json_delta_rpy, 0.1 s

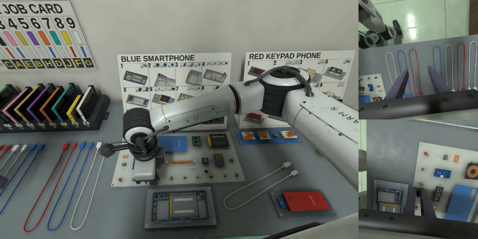R 380 3 12, 0 0 -100, 98 -21 0, 13. L 396 365 165, 0 0 -100, 20 98 0, 60. Base. Camera 147 -21 522, 66 -18 -73, -26 -97 0

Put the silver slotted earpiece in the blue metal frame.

{"right": {"position": {"x": -0.1, "y": 0.2, "z": 7.0}, "grip": 0.06}}
